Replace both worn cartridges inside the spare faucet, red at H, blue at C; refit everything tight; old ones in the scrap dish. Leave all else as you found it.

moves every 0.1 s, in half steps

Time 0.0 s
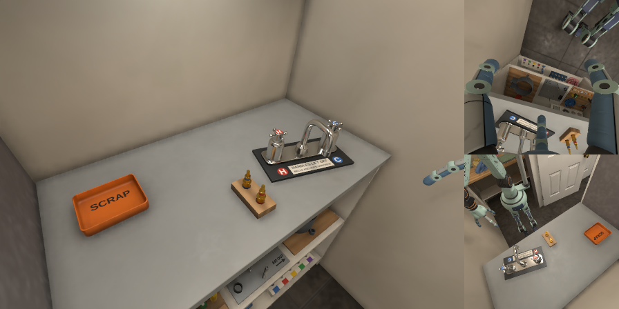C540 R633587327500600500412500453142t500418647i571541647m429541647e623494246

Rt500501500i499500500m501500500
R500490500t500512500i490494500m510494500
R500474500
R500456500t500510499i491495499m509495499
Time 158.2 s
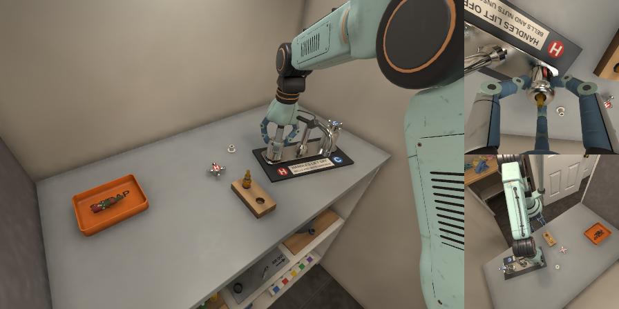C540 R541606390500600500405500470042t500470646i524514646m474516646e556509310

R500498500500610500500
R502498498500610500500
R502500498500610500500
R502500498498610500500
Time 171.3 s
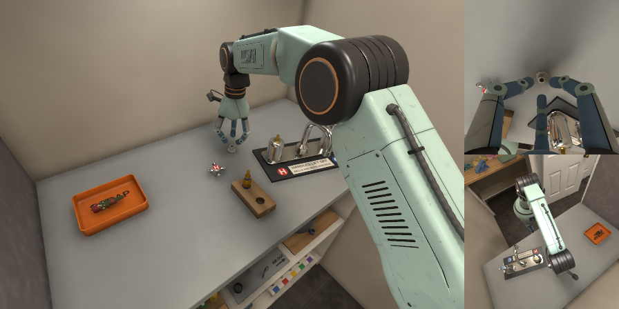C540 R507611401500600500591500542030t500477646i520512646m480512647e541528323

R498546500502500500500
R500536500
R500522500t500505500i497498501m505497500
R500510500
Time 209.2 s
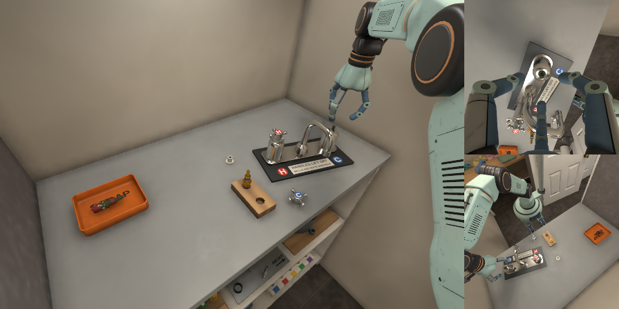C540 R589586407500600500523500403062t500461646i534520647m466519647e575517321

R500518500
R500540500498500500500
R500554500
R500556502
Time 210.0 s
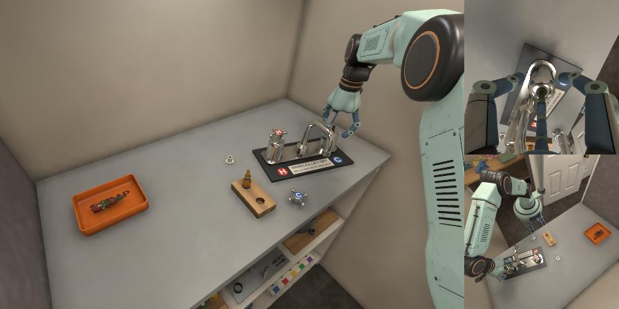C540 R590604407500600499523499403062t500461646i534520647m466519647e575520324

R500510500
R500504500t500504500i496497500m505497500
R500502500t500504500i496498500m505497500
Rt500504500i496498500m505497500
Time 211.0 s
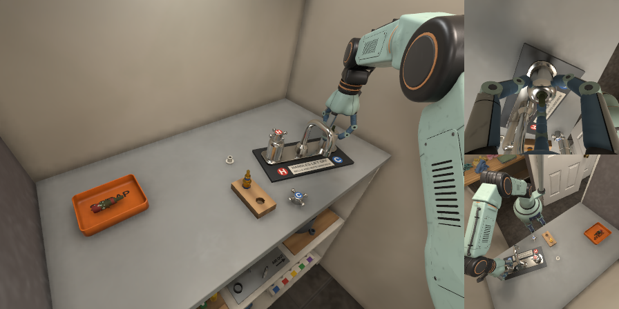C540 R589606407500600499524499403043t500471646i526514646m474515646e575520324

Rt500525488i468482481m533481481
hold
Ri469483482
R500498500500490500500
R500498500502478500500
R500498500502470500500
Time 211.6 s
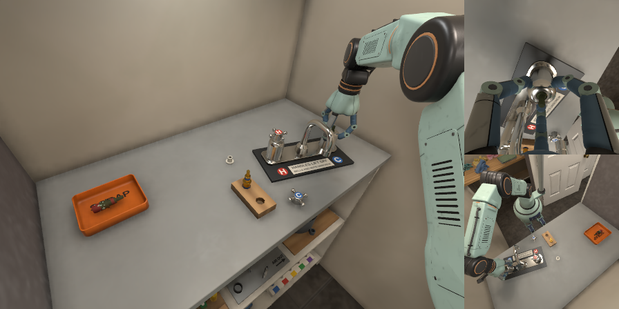C540 R590606407500600500531500405042t500472646i523516646m473514646e575520324

R498498500500468500500i472481482m533484481
R498498500500478500500i474480483
hold
Ri474479483m535486481
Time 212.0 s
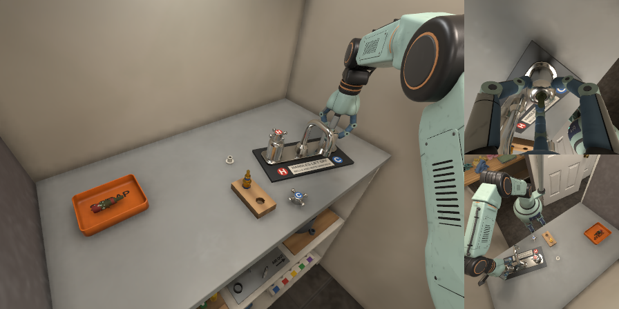C540 R590606407500600500545500411042t500472646i522516646m472513646e575520324

hold
R498498500500494500500
R498498500500480500500
R498498500500460500500
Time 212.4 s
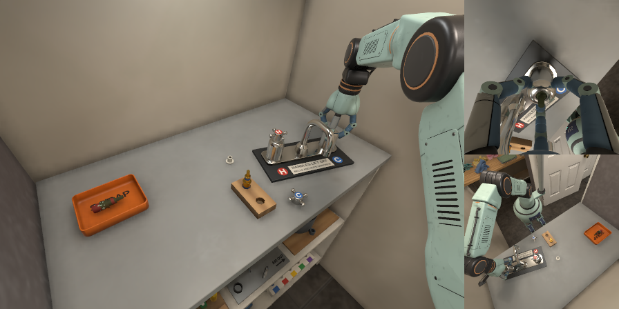C540 R590606407500600500550500413042t500472646i523516646m473514646e575520324

R498498500500432500500i474479483m535485481
R498498500500408500500
R500498500502400500500
R500498500502396500500
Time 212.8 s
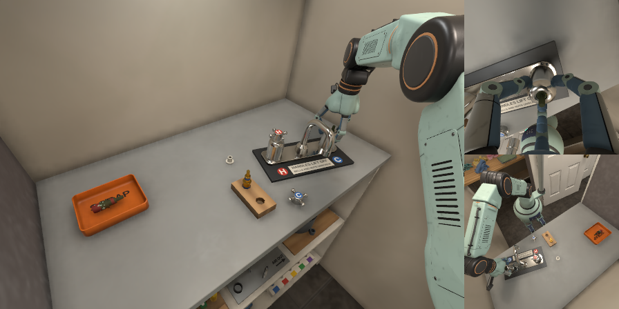C540 R589606407500600500591500458042t500472646i525513646m475516646e575520324

R500498500500396500500
R500498500500396500500i470482483m531482482
R502498500502396500500
R502498502502398500500
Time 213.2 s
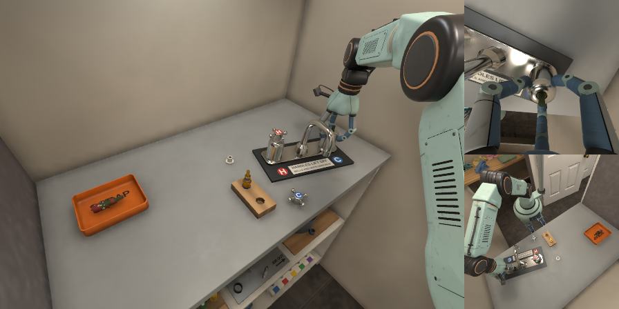C540 R589606407500600500594500533042t500471646i525513646m475516646e575520324

R502498502500396500500
R500498502500396500500
R500498500500398500500
R502498500500398500500
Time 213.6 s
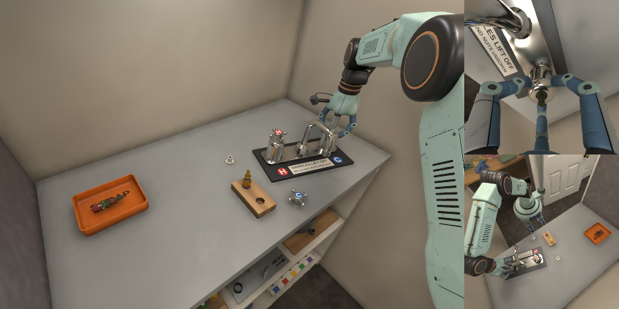C540 R589606407500600500544500590042t500471646i525513646m475515646e575520324

R502498502500396500500
R502498502500396500500i470483483
R500498502500396500500
R500498500500396500500
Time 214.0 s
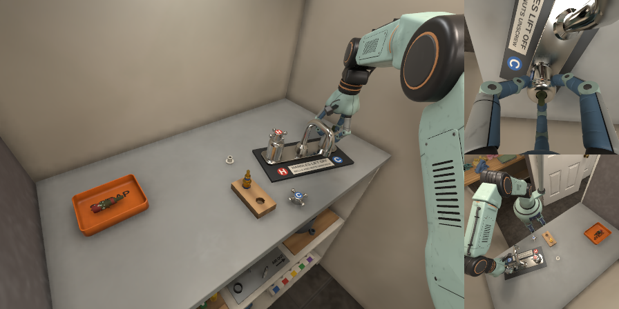C540 R589606407500600500468500595042t500471646i526513646m475515646e575520324

R500498500500398500500
R500498502500398500500i469484482m530482482
R500498502500398500500
R502498502500396500500
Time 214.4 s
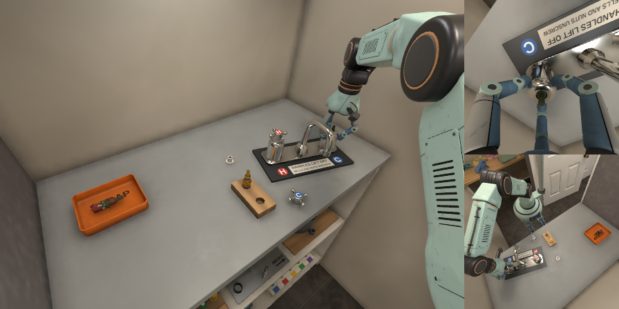C540 R589605407500600500411500546042t500471646i526513646m475515646e575520324

R502498502500396500500
R500498502500398500500
R500498502502398500500
R500498502502398500500m529481482
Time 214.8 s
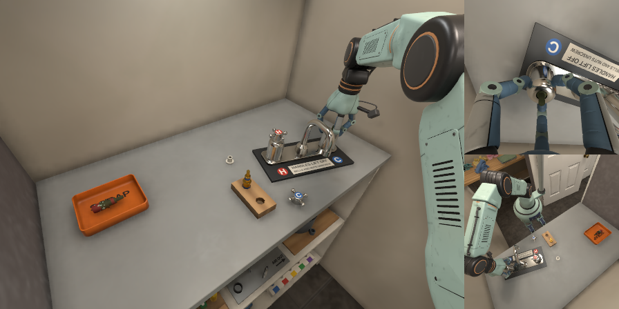C540 R589605407500600500404500471042t500471646i526513646m475515646e575520324

R500498502500398500500
R500498502500398500500
R500498502500418500500
R500498502500442500500t500519492i476487488m523485488
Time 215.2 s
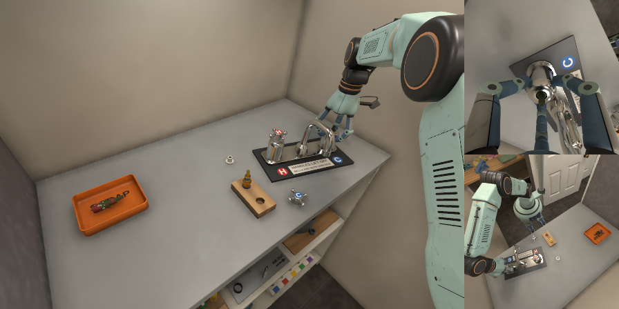C540 R590605407500600499446499416042t500471646i525514646m474515646e575520324

R500498502500470500500t500506498i491495497m509495497
R500498502502502500500t500499500i501500500m499500500
R500500502502550500500t500497500i503501500m498501500
R500500500500590500500t500496500i503501500m497501500
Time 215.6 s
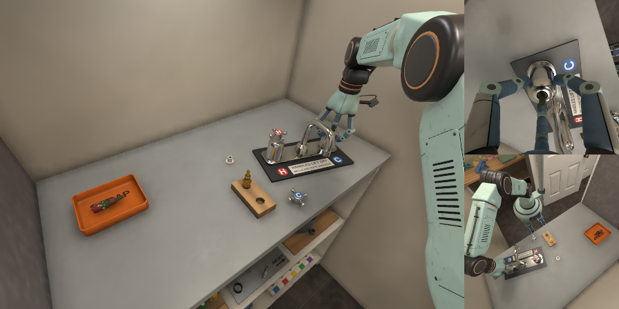C540 R590605407500600500444500417047t500470646i528515647m473516647e575520324

R500500500498606500500
R498500500498612500500t500499500
R498500500500610500500i501501500m499501500
R500500500500610500500t500499500i501501500m499501500
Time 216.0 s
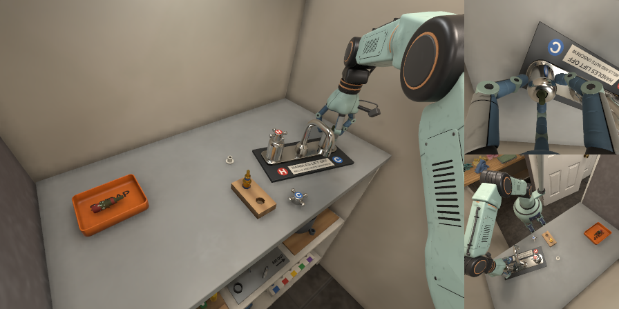C540 R589605407500600500401500484051t500467646i530516646m471517647e575520324

R500500500500612500500i501502500
R500502500500612500500t500498501m499500500
R500500500500610500500
R500500500500610500500
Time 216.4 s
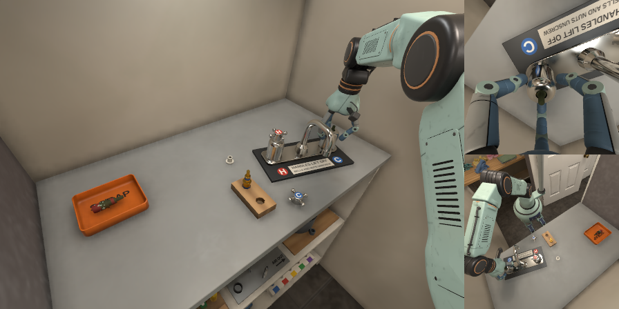C540 R589605407500600500422500562054t500465646i531518647m470518647e575520324

R500500500500610500500
R500500500500610502500
R502500500500612502500
R502500500500612500500
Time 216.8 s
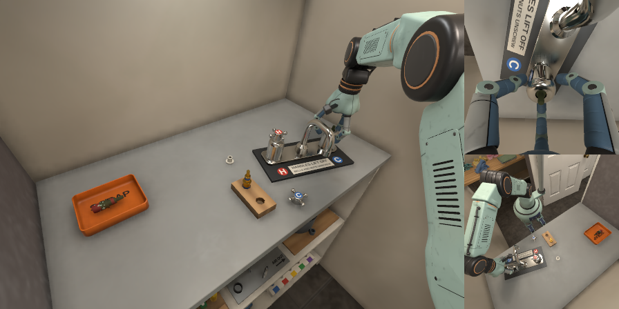C540 R590605407500600500493500600054t500465647i531518647m470517647e575520324

R500500500500610500500
R498500500500610500500
R500500500500610500500
R500500500500610500500
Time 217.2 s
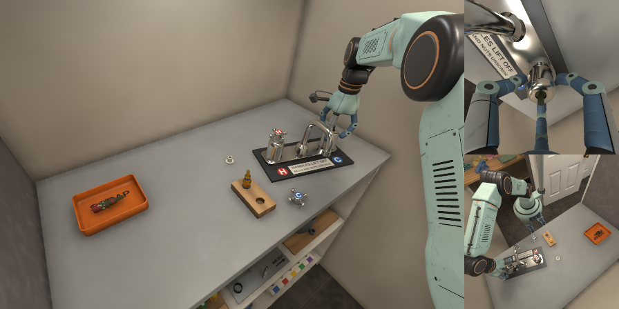C540 R589605407500600500569500572054t500465647i531518647m469517647e575520324

R500500500500610500500
R500500500500610500500
R500500500500610500500
R500500500500606500500t500505500i496498500m505497500
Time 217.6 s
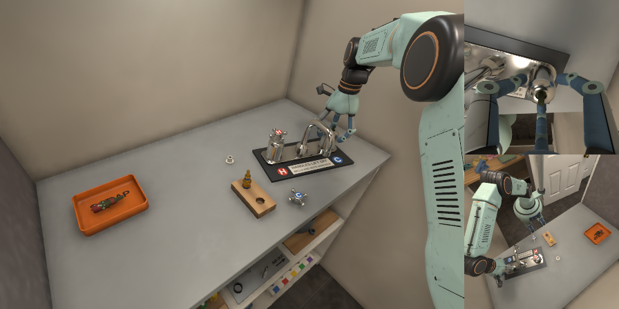C540 R589605407500600500600500497054t500465647i531518647m469517647e575520324

R500500500500582500500
R500500500500552500500t500505500i496498500
R500500500500524500500i496497500m500500499
Rt500500499i496497500
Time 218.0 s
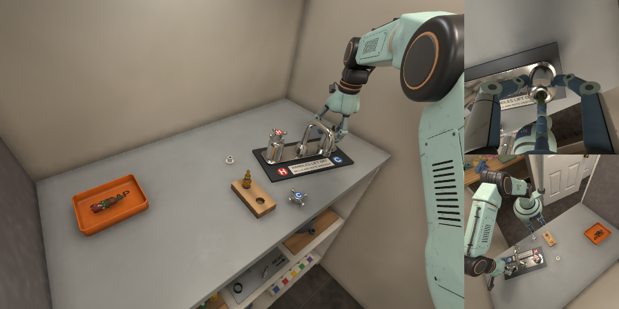C540 R589605407500600500589500455046t500469647i527515647m472517647e575520324

Rt500502500i499500500m502498500
R500500500500500500500t500511496i488493495m515491495
Rt500521492i477487488m526485488
R500500500500496500500t500526488i470483482m532481482
R500498500500478500500t500522491i474485486m528483485
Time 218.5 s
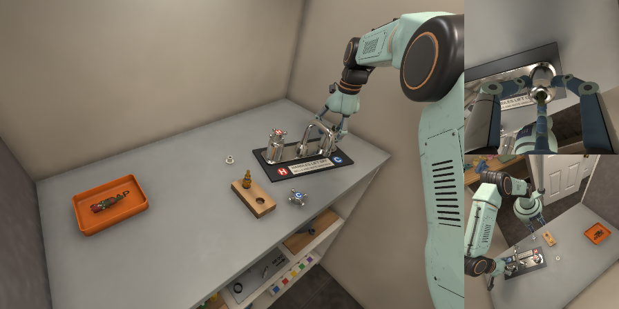C540 R589605407500600500590500456042t500471646i524514646m474516646e575520324

R500498500500454500500t500520492i476486488m526484487
R500498500500426500500t500519493i478487489m524485488
R500498500500406500500t500518493m523485489
R500498500502396500500i479488490m523486489
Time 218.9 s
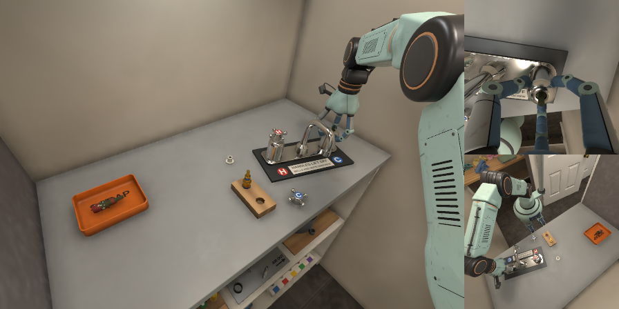C540 R589605407500600500600500505042t500471646i524514646m474515646e575520324

R500498500502394500500t500518493i480489490m522487489
R502498500500394500500t500517494i480489491m522487490
R502498500500394500500
R502498500500394500500
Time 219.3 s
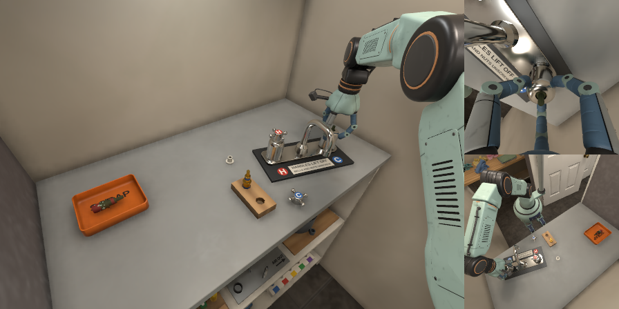C540 R589605407500600500566500575042t500471646i524514646m474515646e575520324

R502498500500394500500i481489491
R502498500500394500500m521488490
R502498500502394500500
R502498500502394500500
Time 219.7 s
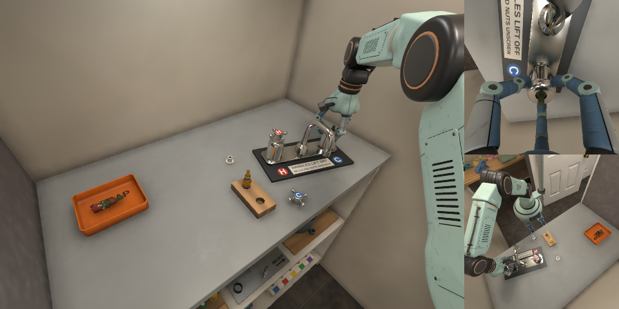C540 R589605407500600500493500600042t500470646i525514646m474515646e575520324

R502498500500396500500
R502500502500396500500
R502500502502394500500
R502498502502394500500i480490491m519487491
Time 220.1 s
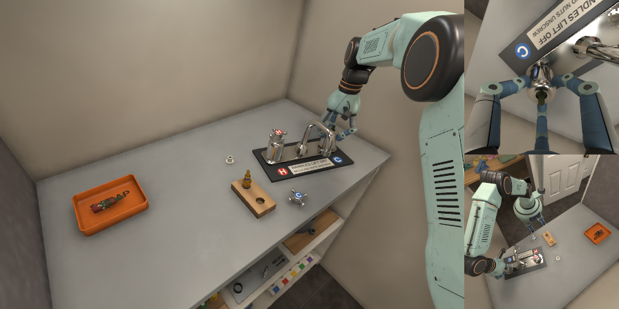C540 R589605407500600500424500565042t500471646i525514646m475516646e575520324

R502498502500394500500
R502498502500394500500
R500498502502394500500
R500498502502394500500
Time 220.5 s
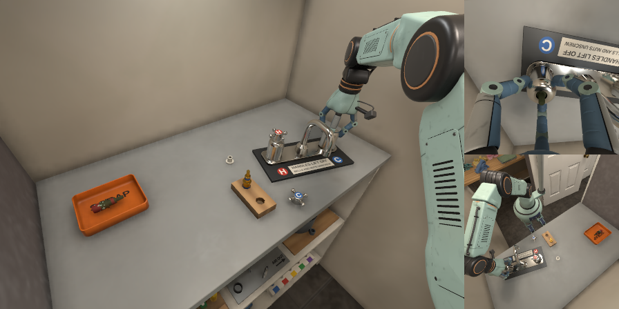C540 R590605407500600500400500492042t500471646i525514646m475516646e575520324

R500500502502396500500
R500500502500394500500
R500498502500398500500
R500498502500416500500
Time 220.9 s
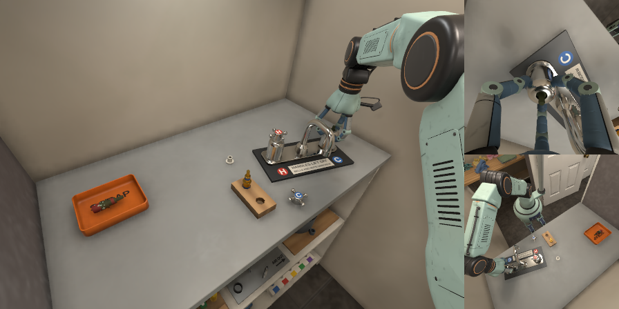C540 R590605407500600499428500430042t500471646i525514646m474516646e575520324

R500500502502440500500t500513496i485492494m515489494
R498500502502470500500t500504498i495497498m505496498
R498500502500502500500t500499500i501500500m499500500
R498500502500550500500t500497500i503501500m498501500
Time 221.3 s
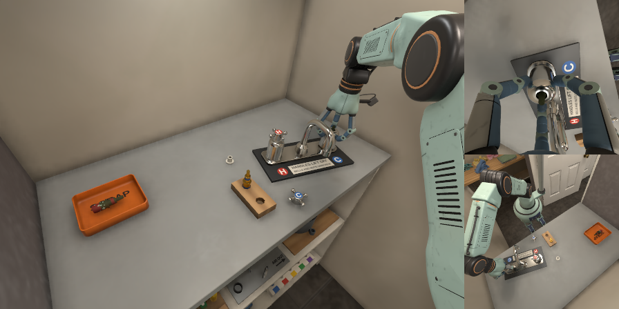C540 R590605407500600500456500410045t500470646i526515646m473517647e575520324

R500500502500590500500t500495500i503502500m496502500
R500500500500608500500i502502500
R500500500500612500500m498501500
R500500500500612502500i501501500
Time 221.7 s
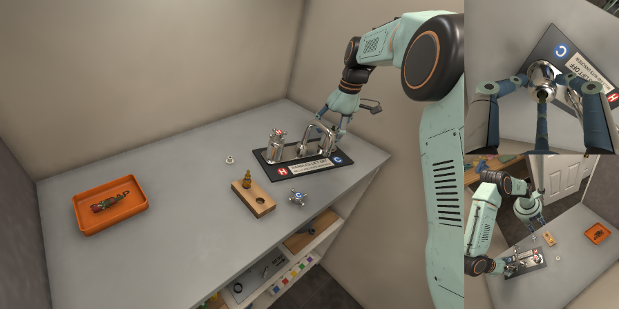C540 R589605407500600500407500463053t500465646i530517647m470518647e575520324

R500500500500612502500
R500500500498610500500
R500500500498610500500t500499500
R500500500500610500500
